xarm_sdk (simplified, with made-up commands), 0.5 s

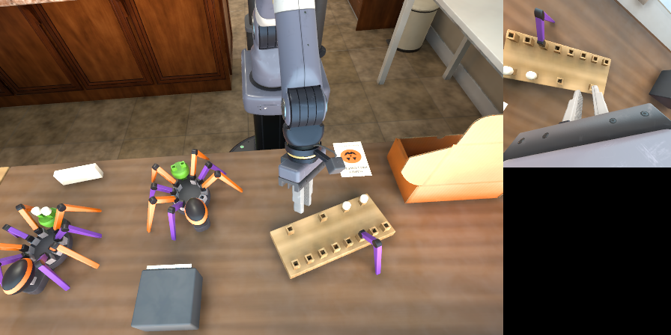R 570 21 126, 38 1 -93, 71 -64 28, 21. Base. Camera 876 -65 687, -59 -3 -80, 4 100 -7
arm.set_servo_cartesian([570.3, 21.5, 126.0, 163.0, -14.4, 52.1])
arm.set_gripper_position(160)
base.move(0.0, 0.0, 0.0)

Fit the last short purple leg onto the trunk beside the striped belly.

arm.set_servo_cartesian([633.5, 143.9, 113.0, 175.3, -20.9, 25.0])
